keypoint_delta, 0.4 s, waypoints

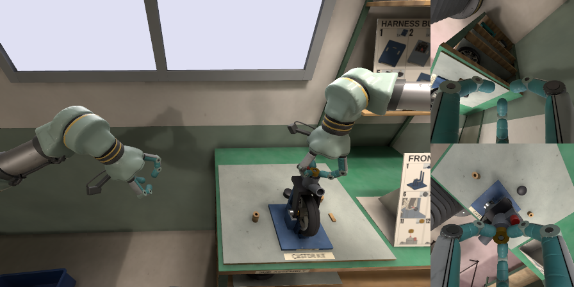R 279 376 366, 0 100 2, 93 -1 38, 20, tips 0 -20 132, 15 8 132, -15 10 132. L -192 411 364, 29 92 25, -94 23 27, 28, tips 0 22 133, 19 -11 133, -19 -11 132. Base. Camera 614, 0 60 80, 100 0 0

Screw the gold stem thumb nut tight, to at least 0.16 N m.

R500499499519500534482502469t500508494i490495493m510492492 L500500500496501501504499499t500500500i500500500m500500500 B500500500
